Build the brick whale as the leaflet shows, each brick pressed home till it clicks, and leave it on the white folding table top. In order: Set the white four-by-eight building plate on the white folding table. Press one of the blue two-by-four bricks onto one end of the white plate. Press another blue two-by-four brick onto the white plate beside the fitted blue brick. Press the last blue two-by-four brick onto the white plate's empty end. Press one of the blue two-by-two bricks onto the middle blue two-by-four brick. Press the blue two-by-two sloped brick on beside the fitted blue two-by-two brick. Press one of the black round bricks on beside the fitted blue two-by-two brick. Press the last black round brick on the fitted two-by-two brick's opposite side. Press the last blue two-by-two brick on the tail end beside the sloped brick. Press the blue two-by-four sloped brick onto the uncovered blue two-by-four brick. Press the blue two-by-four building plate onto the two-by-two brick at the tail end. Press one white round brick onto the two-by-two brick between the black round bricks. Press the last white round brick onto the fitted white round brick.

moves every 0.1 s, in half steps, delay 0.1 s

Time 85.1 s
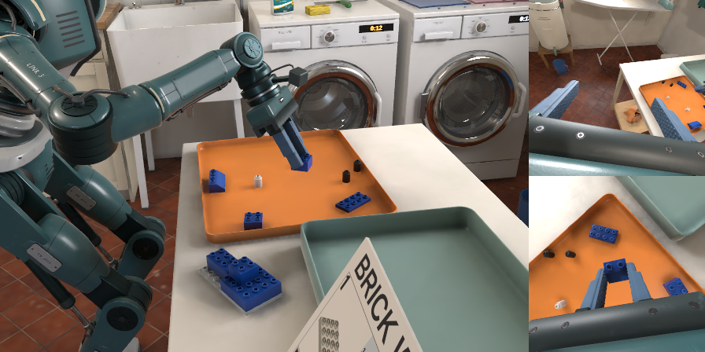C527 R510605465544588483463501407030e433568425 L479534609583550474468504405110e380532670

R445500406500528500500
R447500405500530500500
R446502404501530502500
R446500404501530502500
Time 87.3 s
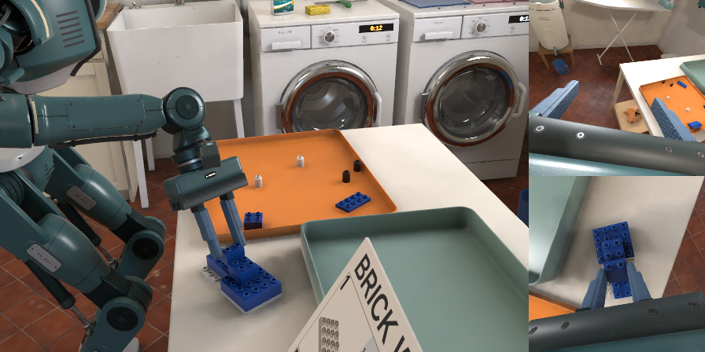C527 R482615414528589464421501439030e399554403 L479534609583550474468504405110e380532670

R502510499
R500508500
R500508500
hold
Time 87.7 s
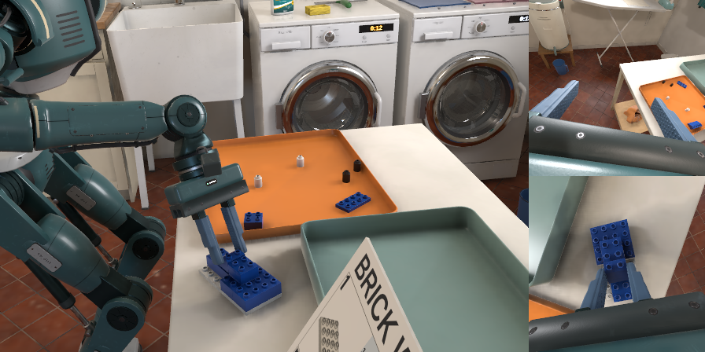C527 R482618413529589464421501439030e399555403 L479534609583550474468504405110e380532670

hold
R498514501501500502500
R498524501502500503500
R497530502503500505500
R495532503
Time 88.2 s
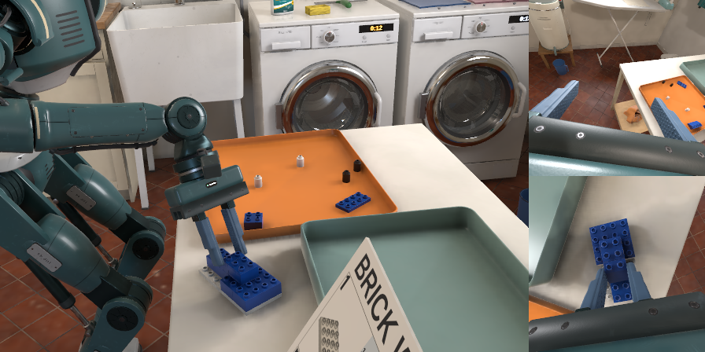C527 R482618413529589464420501440031e399556404 L478534609583550474468504405110e380532670

R495534503506500505500
R497532502
R498518501504500502500
R500506500503500501500
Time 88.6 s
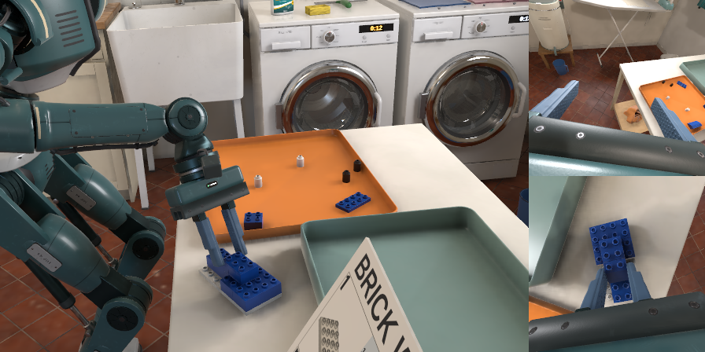C527 R482619413528589464420501440030e399556404 L478534609583549474468504405110e380532670

R500504500
hold
hold
hold
R500504500500500500510
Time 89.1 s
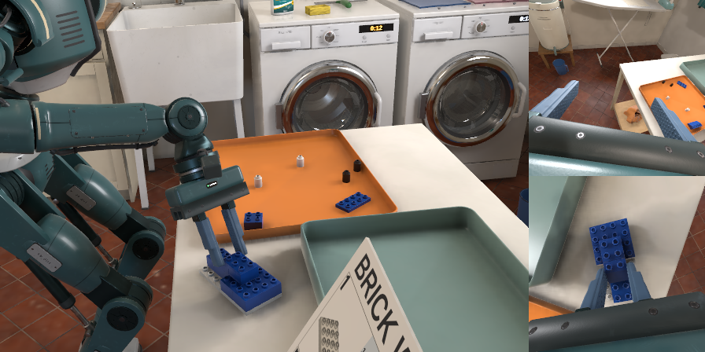C527 R482619413528589464420501440030e399556404 L479534609583550474468504405110e380532670

hold
hold
hold
hold
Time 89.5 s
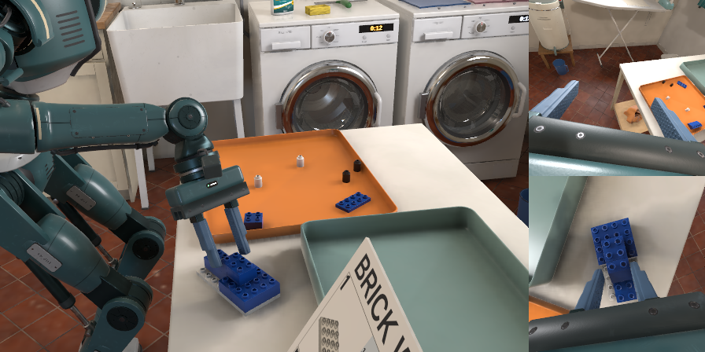C527 R482619413528589464420501440040e399556404 L479534609583550474468504405110e380532670

R500500500
hold
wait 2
R501470502
R505442507500496500500
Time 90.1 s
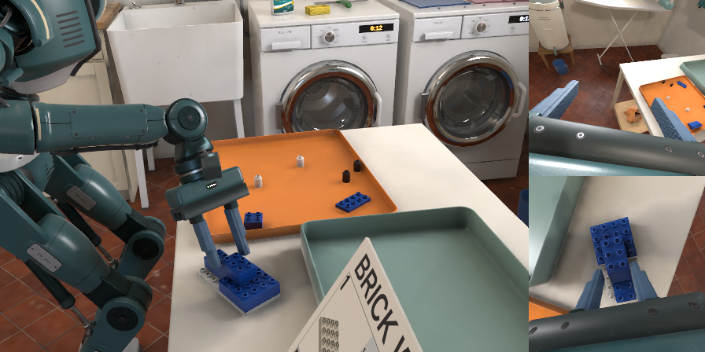C527 R482618413528589464420501440040e399556404 L479534609583550474468504405110e380532670

R523440530503486501500e517492503
R541460557502478503494
R557480575503470505500
R562498583503466505500
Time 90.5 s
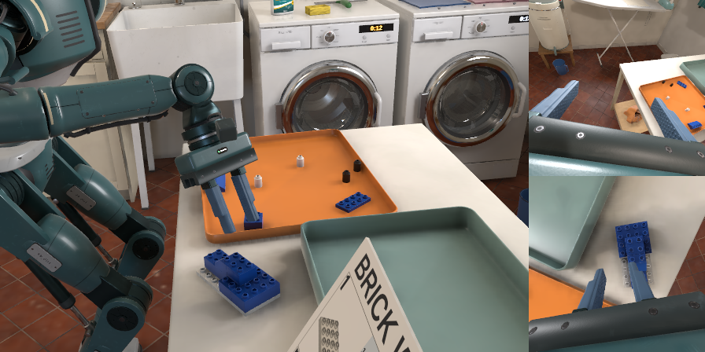C527 R488607422531590469428501430034e403555404 L479534609583550475468504405110e380532670

R563504585503464505500
R563506585502464503500
R563504585502466503500
R563504585503466505500
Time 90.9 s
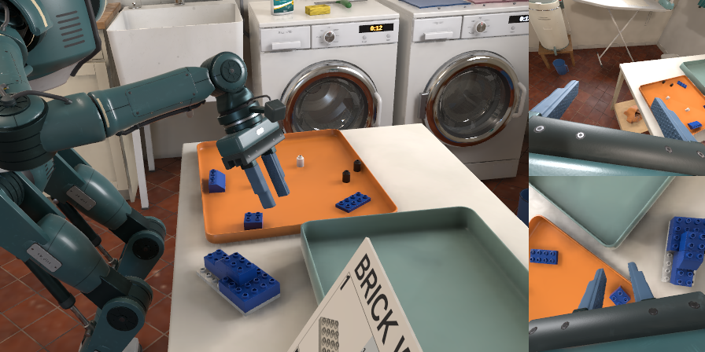C527 R502608440535591480449501414034e417563412 L479534609583550475468504405110e380531670

R563504585502464506500
R562504586501464504500
R561504585501466504500
R563504585501466504500
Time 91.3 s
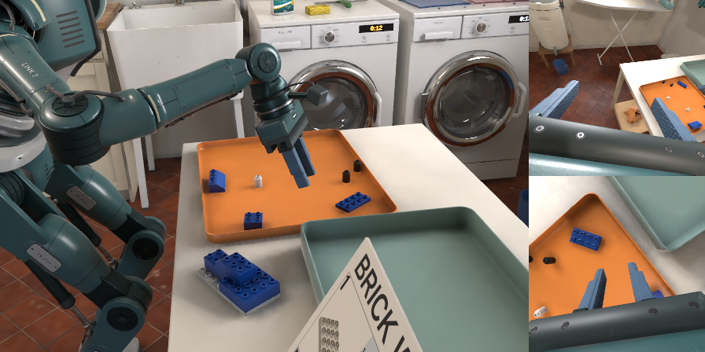C527 R515609459535593490473500404034e431567423 L479534609583550475468504405110e380531670

R563504585501464504500
R562504586501464504500
R562508583501466504500
R558516577501468504500
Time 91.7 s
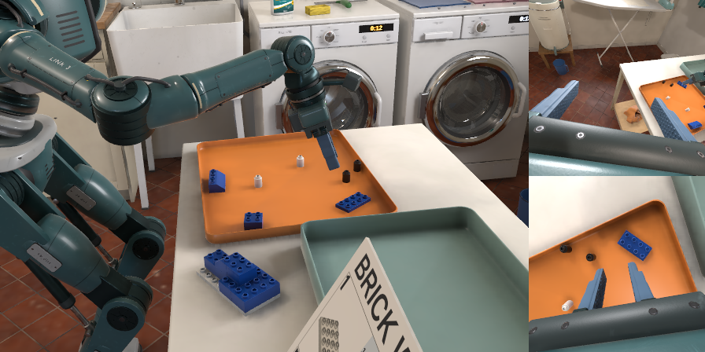C527 R529610477533594500500500400034e445567439 L479534609583550475468504405110e380531670

R540534555499476503500
R520546530500488500500
R508534509500496500500
R503512501
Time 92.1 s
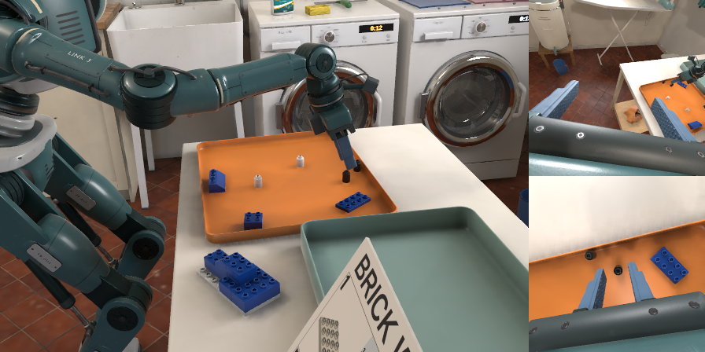C527 R537617487530595505514500401034e452567453 L479534609583550475468504405110e380531670

hold
hold
R500512500
R500524500
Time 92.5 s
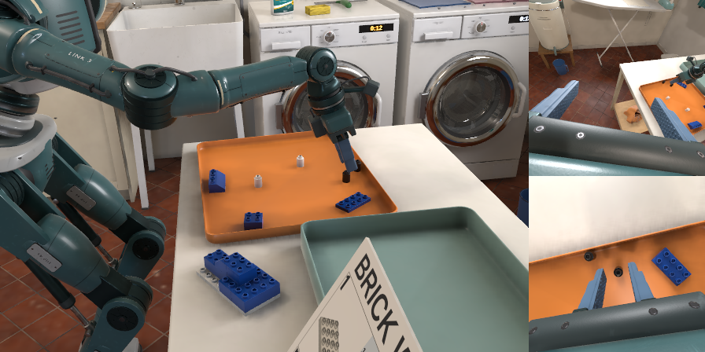C527 R537618487531595505514500401034e452567454 L479534609583550474468504405110e380532670

R499526503
R500520500
R500512500
hold
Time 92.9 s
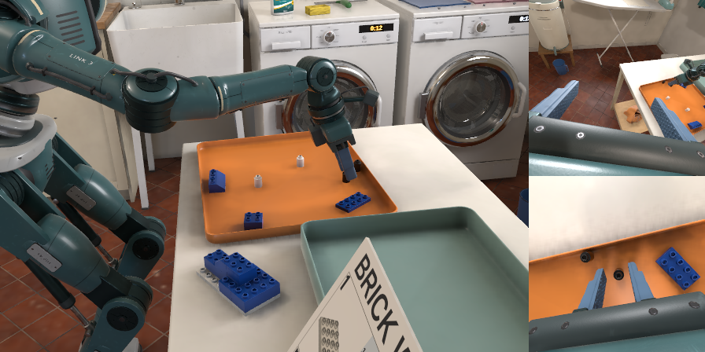C527 R537623488530595505514500401034e452569455 L479534609583550474468504405110e380532670

R500500500
R500500500499500498466
hold
hold
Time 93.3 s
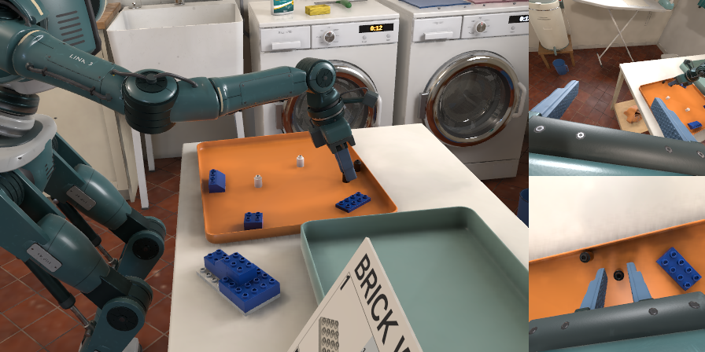C527 R537623488531595504514500401027e451569455 L479534609583550474468504405110e380532670

hold
hold
hold
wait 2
R499468498
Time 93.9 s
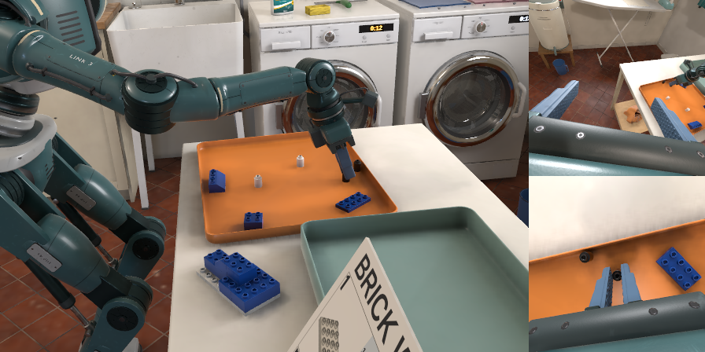C527 R537623488531595504514500401014e451569455 L479534609583550474468504405110e380532670

R499434496
R492416481500496500500
R479424463501492502500
R464448437501488502500
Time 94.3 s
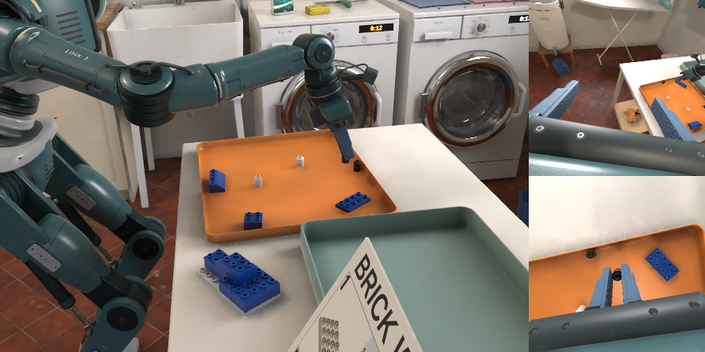C527 R535610485531595505516499401014e451565451 L479534609583550474468504405110e380532670

R453474418501484502500
R448492407501482502500
R449500404501482502500
R449502404500482500500
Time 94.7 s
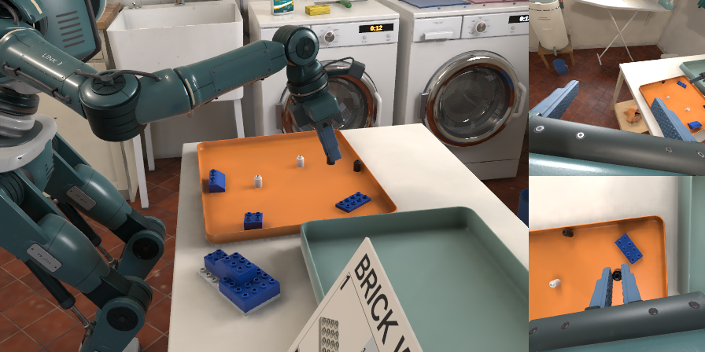C527 R525604467530595509528500404014e443563434 L479534609583550474468504405110e380532670

R447502405500482500500
R446502404501482502500
R447502405501482502500
R449500404500482500500
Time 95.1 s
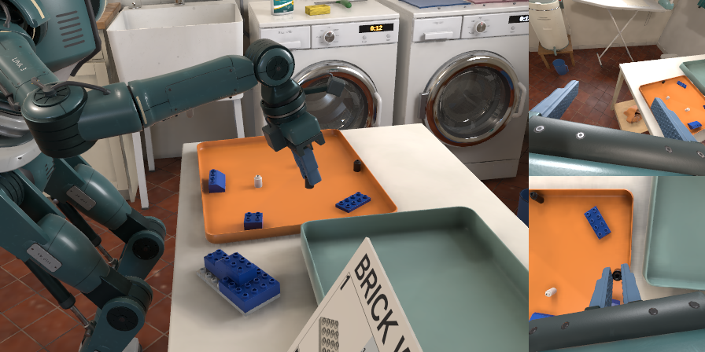C527 R514604446529595513541500409014e429562419 L479534609583550474468504405110e380532670

R449500404500482500500
R446500404501482502500
R447502405499482503500
R450504406500482500500
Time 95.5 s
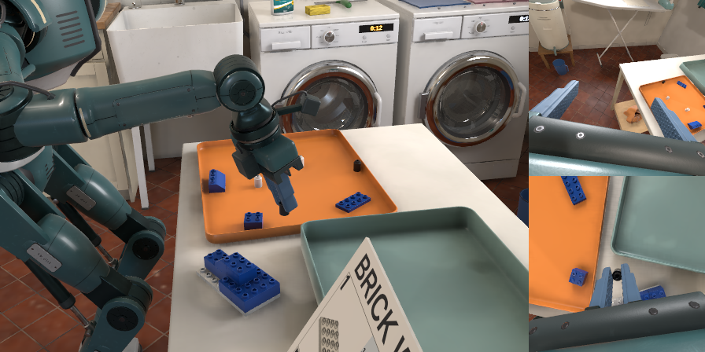C527 R503604426527595517553500415014e415558410 L479534609583550474468504405110e380532670

R454510415500484500500
R468526442500490500500
R486538476
R497530495
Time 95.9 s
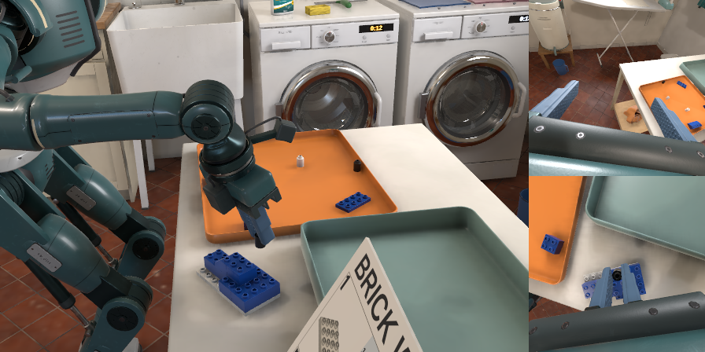C527 R495608411526595520561500420014e406555405 L479534609583550474468504405110e380532670

R500512500
hold
hold
R499508498
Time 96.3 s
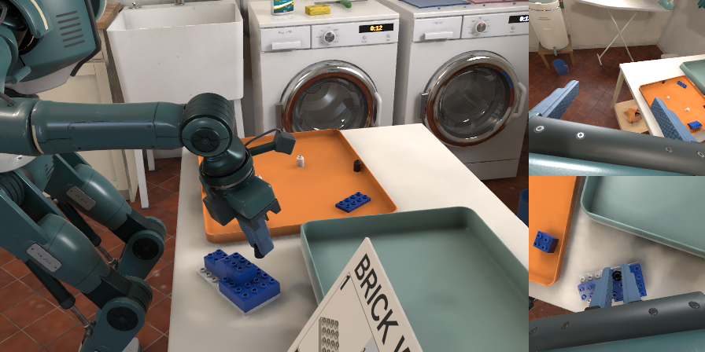C527 R494610410526595519560500420014e406556405 L479534609583550474468504405110e380532670

R498516497
R495520496
R495520496
R498514497
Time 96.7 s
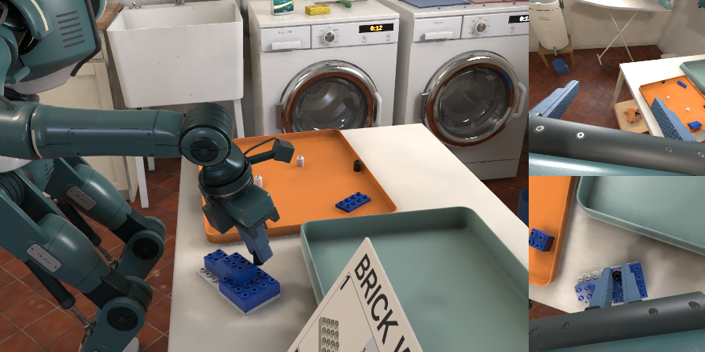C527 R494614410526595519560500420014e405557405 L479534609583550474468504405110e380532670

R500510500
R501508502
R500508500
hold
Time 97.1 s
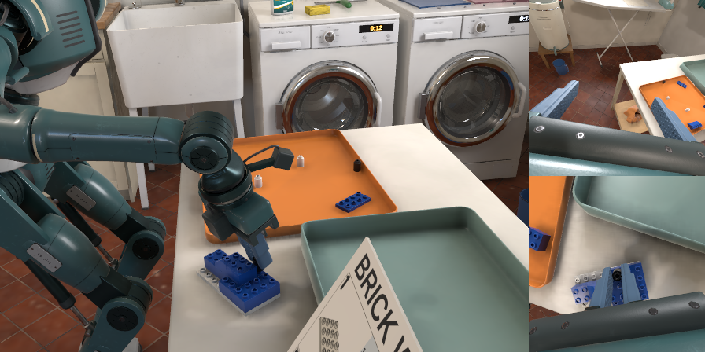C527 R494616409526595519560500420014e405557406 L479534609583550474468504405110e380532670

R500502500
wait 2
R498512501
R498520501499498503500
R498518501
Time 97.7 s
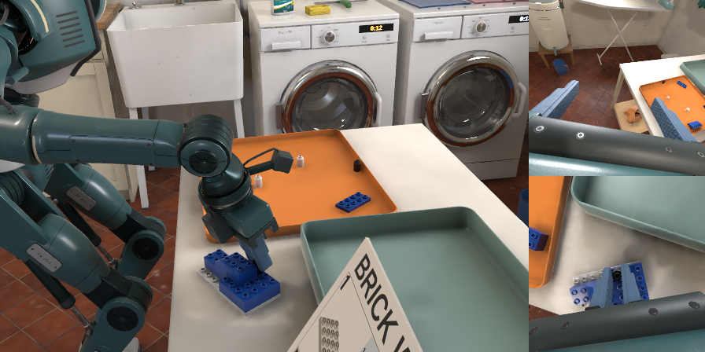C527 R494617409526595519560500420014e405557406 L479534609583550474468504405110e380532670

hold
R498510501
R500506500500500500500
R500504500
hold
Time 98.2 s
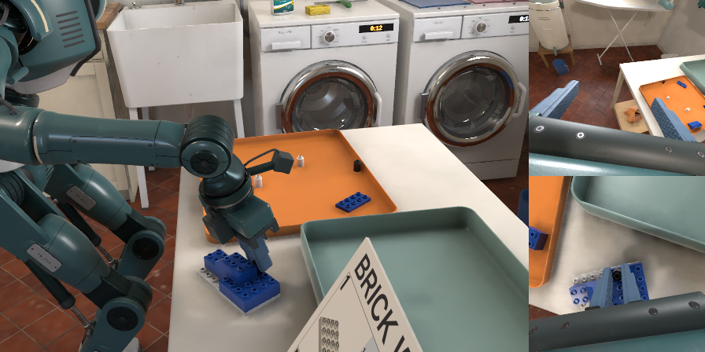C527 R494617409526595519561500421014e405558406 L479534609583550474468504405110e380532670

hold
R500504500501500502510
hold
hold
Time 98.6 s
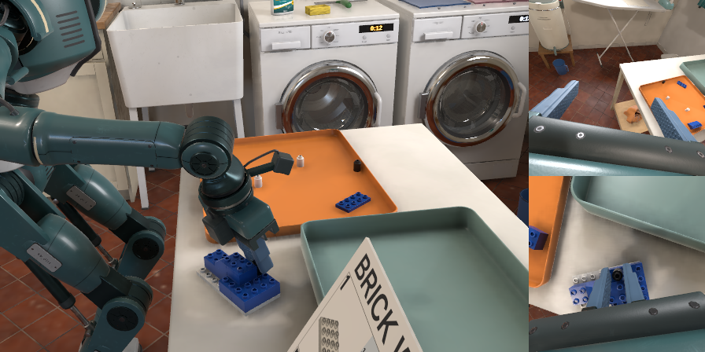C527 R494618409525595520561500421024e405558406 L479534609583550474468504405110e380532670

hold
R500500500
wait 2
R501470502
R505442507500502500500
R517442532499506498500
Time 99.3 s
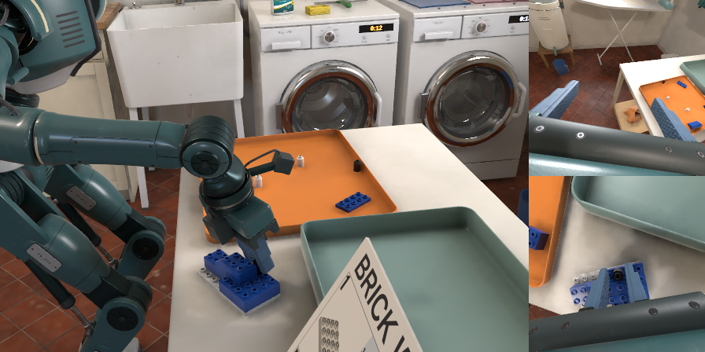C527 R494616410525595520561500421024e406557406 L479534609583550475468504405110e380532670

R533460562501510497510
R545480583502512496500
R550496590504514495500
R551504591504516495500
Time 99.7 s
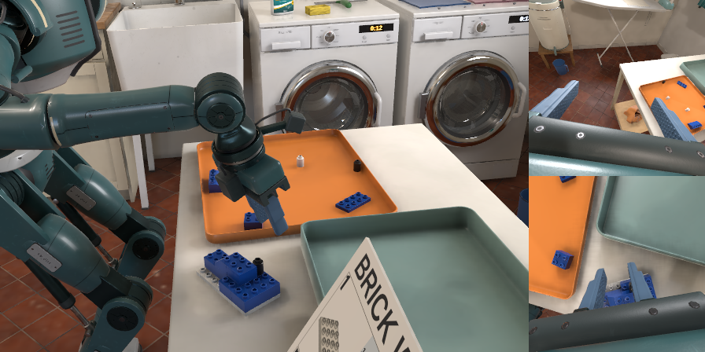C527 R500606421528594519556500417034e410557407 L479534609583550475468504405110e380532670

R551504591502516496500
R549504592501514494500
R549504592501514494500
R551504591503514493500
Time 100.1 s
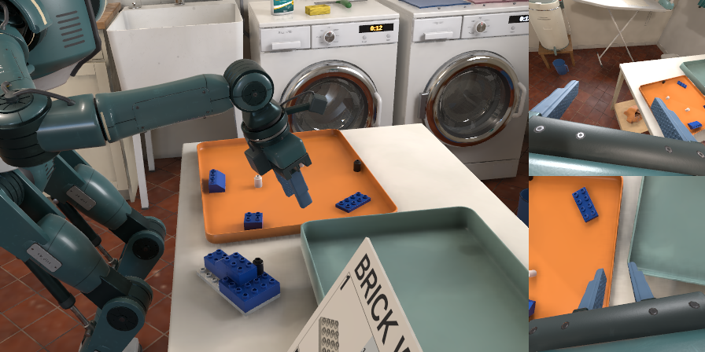C527 R511607441533593517546500411034e420562413 L479534609583550475468504405110e380531670

R551504591503514493500
R549504592502516496500e557510551
R550502590502516496500
R551502591501514494500
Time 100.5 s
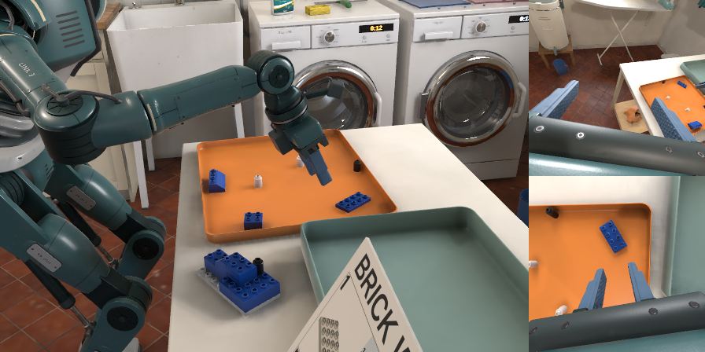C527 R521608461538591515536500407034e432566424 L479534609583550475468504405110e380531670

R549504592501514494500
R549504592501514494500
R548506591501514494500
R547508589500514493500
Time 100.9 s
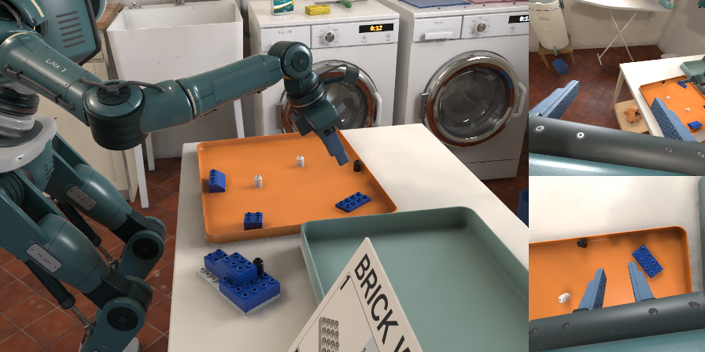C527 R532609481542590511525500403034e444568438 L479534609583550475468504405110e380531670

R544516581501514494500
R532532558501510494500
R516544530
R504534509
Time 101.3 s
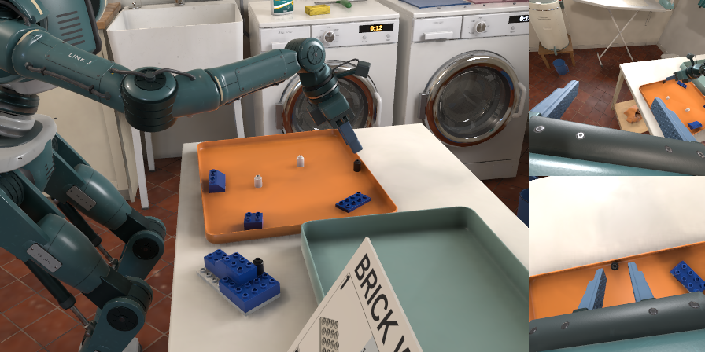C527 R541613498546588508516500401034e452568455 L479534609583550475468504405110e380531670

hold
hold
hold
R500502500500500500489
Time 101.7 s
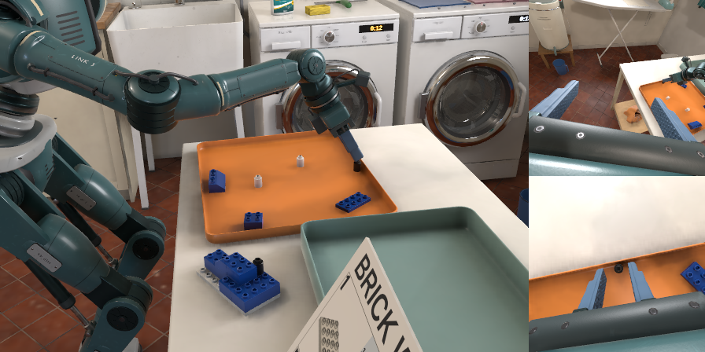C527 R542617499547588507516500401034e452570457 L479534609583550474468504405110e380532670

hold
R500500500
hold
R502502499
R501514497500502500500
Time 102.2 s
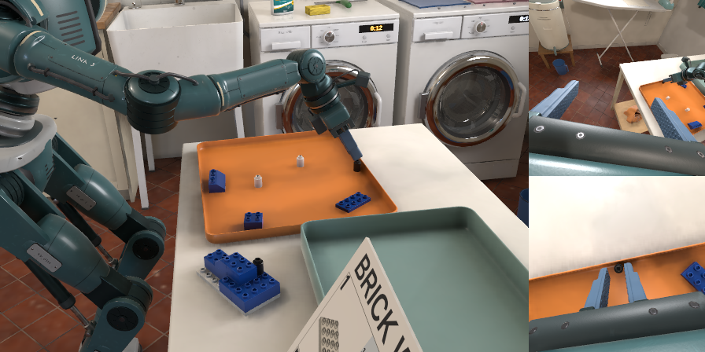C527 R542618499547588507516500401023e452570457 L479534609583550474468504405110e380532670

R501526497
R501530497
R500526500
R500516500
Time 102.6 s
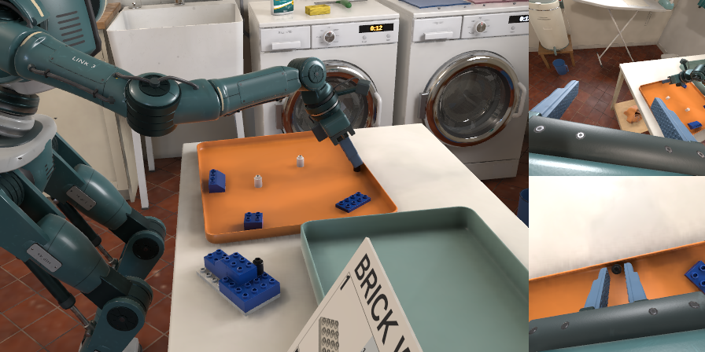C527 R542622498547588507515500401023e451572458 L479534609583550474468504405110e380532670

hold
hold
R500500500500500500477
hold
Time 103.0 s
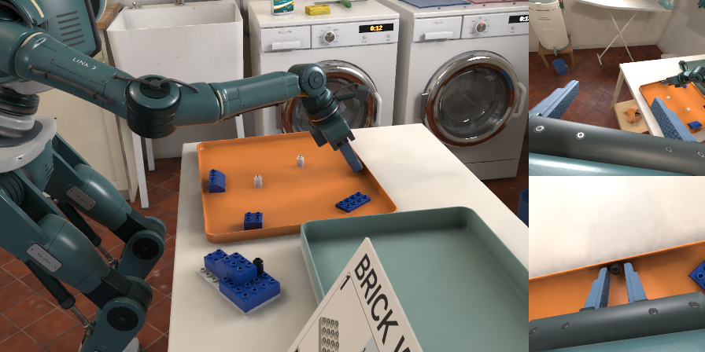C527 R542624498547588507515500401023e451572458 L479534609583550474468504405110e380532670

hold
hold
hold
hold
R500466500
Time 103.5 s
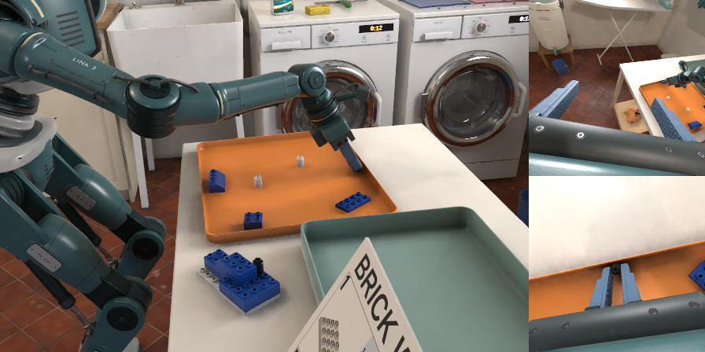C527 R542624498547588507515500401014e451572458 L479534609583550474468504405110e380532670

R498432497
R489414481500498500500
R476422461501494502500
R462444434501490502500
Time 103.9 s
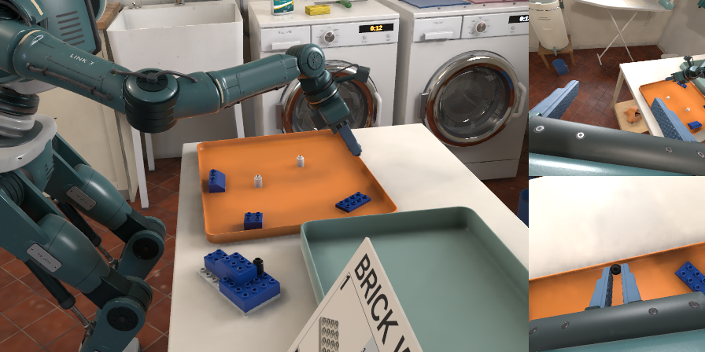C527 R541613497547588507515500401014e451568454 L479534609583550474468504405110e380532670

R449476416501486502500
R443494406500486500500
R441500404500486500500
R440502403499484503500
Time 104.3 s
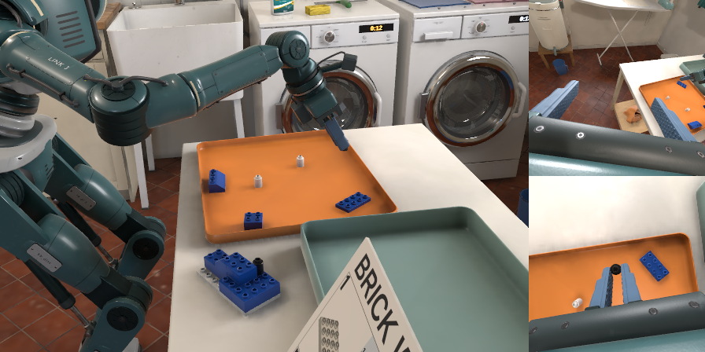C527 R531604481546588511524500403014e442567435 L479534609583550474468504405110e380532670

R441504404499484503500
R441502404501486502500
R441502404501486502500
R440502403500484500500
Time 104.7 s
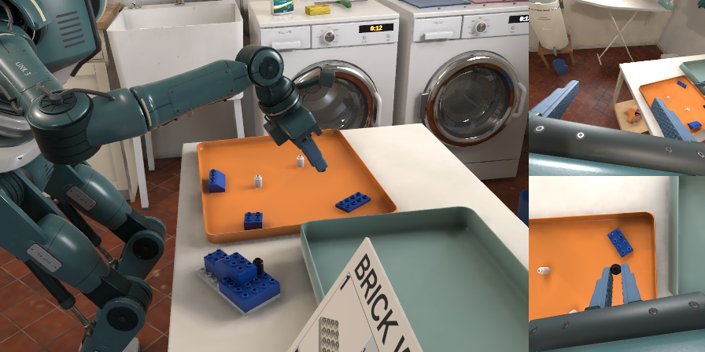C527 R518605460544588516535500406014e427565419 L479534609583550474468504405110e380532670

R443502406500484500500
R441500404501486502500
R441500404501486502500
R440502403500486500500
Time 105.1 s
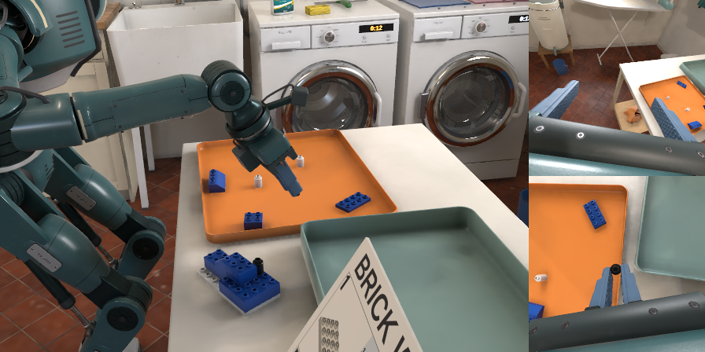C527 R506605439542588521545500411014e410559408 L479534609583550474468504405110e380532670

R439502404500484500500
R440500405501484502500
R443500406501486502500
R443504406501486502500
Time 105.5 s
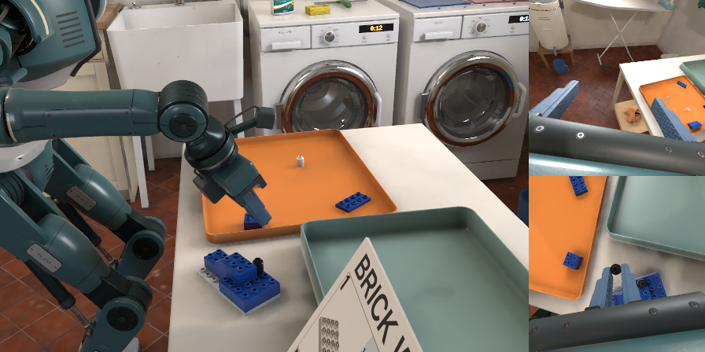C527 R493604418540588526554500416014e396550402 L479534609583550474468504405110e380532670

R445510414500486500500
R464526444498490501500
R484540477
R497532495
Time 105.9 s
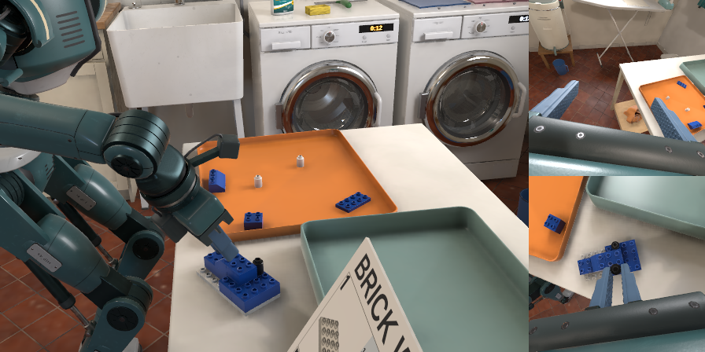C527 R482607401538588530562500421014e390545401 L479534609583550474468504405110e380532670

R499514498500500500500
hold
hold
hold
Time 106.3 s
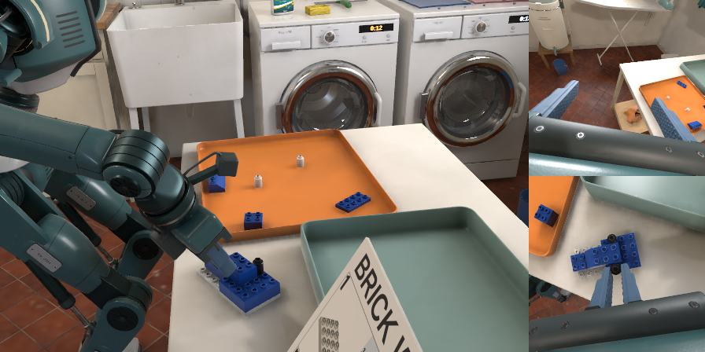C527 R482611400537588530562500422014e390546401 L479534609583550474468504405110e380532670

R501508502
R504516502
R504522502
R504520502
R503514501
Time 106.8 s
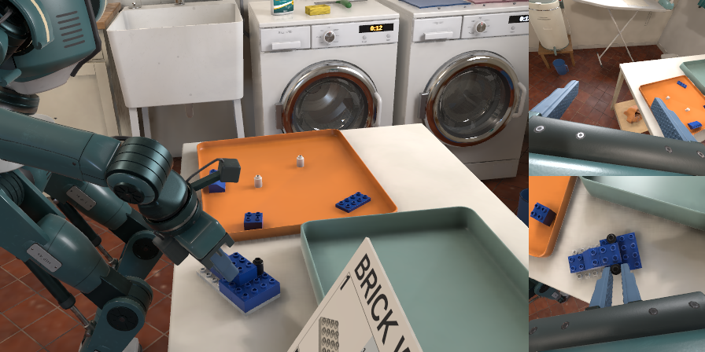C527 R482614401537588530562500422014e391547401 L479534609583550474468504405110e380532670

R500510500
R500508500
R500508500
R500506500
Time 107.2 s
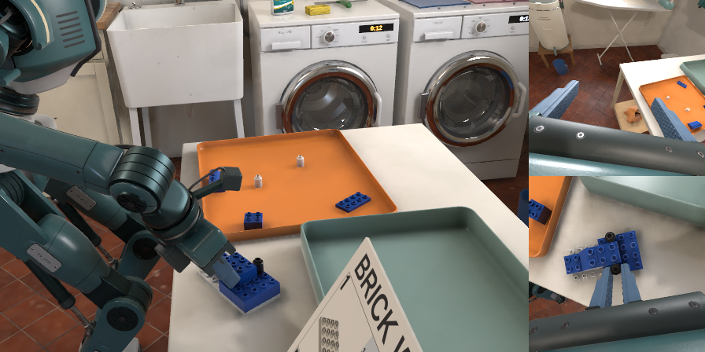C527 R483617401537588530562500422014e392548402 L479534609583550474468504405110e380532670

hold
hold
R498510501499500503500
R497518502
R497518502
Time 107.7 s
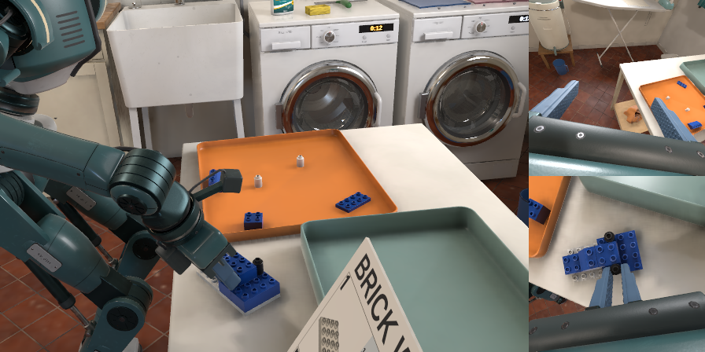C527 R483618401537588529562500421014e392549402 L479534609583550474468504405110e380532670

R498514501499498503500
R498508501499498503500
R498504501
hold
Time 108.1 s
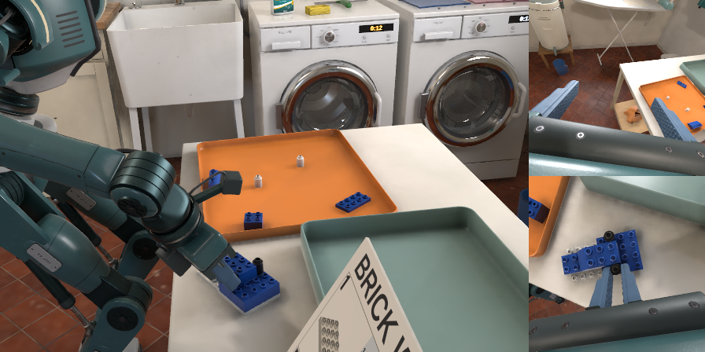C527 R483618401537588530562500422014e392549402 L479534609583550474468504405110e380532670

R500504500500500500500
hold
hold
R500504500501500502510
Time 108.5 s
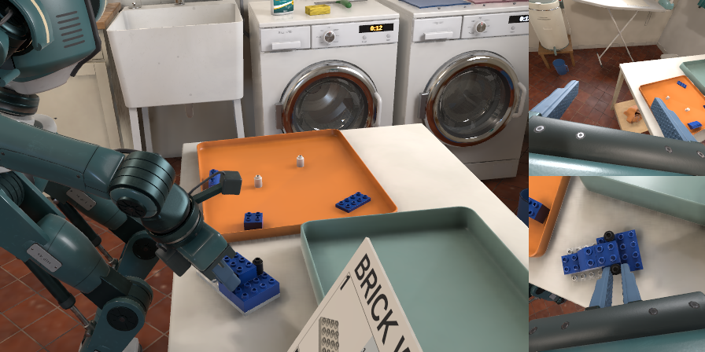C527 R483618401538588530562500422014e392549402 L479534609583550474468504405110e380532670

hold
hold
R500498500
hold
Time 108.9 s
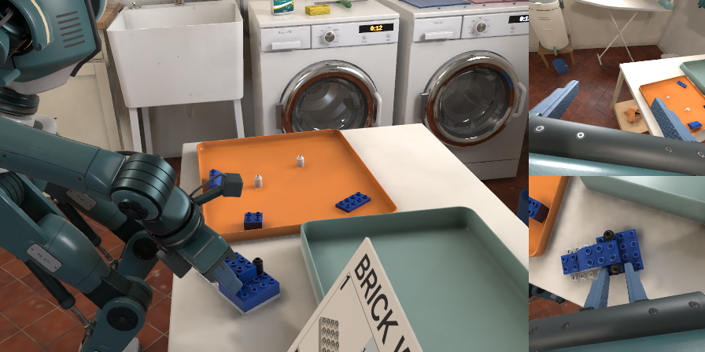C527 R483619401537588530562501422024e393549402 L479534609583550474468504405110e380532670

hold
hold
R501468502
R502438506498496501500
R505440528497484502500
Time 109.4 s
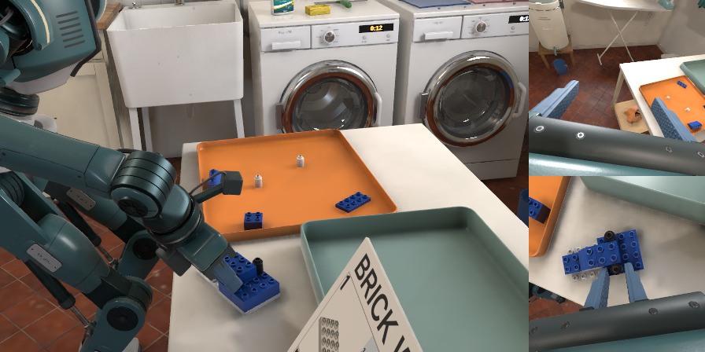C527 R483616401537588530562501422024e392548402 L479534609583550475468504405110e380532670

R507462553497472502526
R512484567497466502500
R512498570498464504500
R512504570496464505500
